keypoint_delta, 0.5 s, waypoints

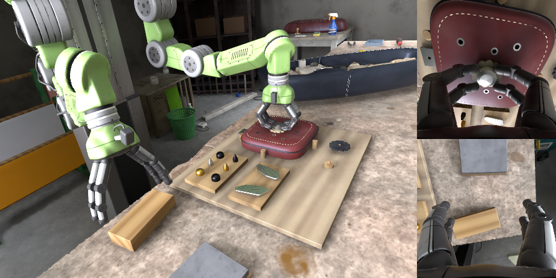R -194 337 431, 19 94 -27, -69 -7 -72, 126, tips 18 -74 147, 18 74 147, -18 74 147, -18 -74 147. L 177 410 800, 0 100 1, 87 0 -50, 25, tips 18 20 130, 18 -20 131, -18 -20 131, -18 20 131. Base. Camera 472, -6 47 88, 99 12 0

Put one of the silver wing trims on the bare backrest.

R500500500 L499472497515500490483500505t500509501i500491500m500492500r500509500 B500500500
